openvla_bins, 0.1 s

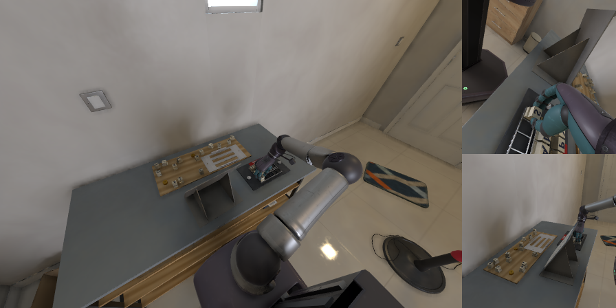R 177 129 891, -3 70 72, -87 33 -35, 19, tips 15 29 124, 24 63 126, 6 64 125, -10 43 56, -22 42 51. Base. Head -31 44. Camera 1518, 0 -71 -70

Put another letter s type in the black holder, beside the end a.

128 130 129 128 128 128 12 128 128 128 128 128 128 128 128 128 128 128 128 128 128 128 128 128 128 128 128
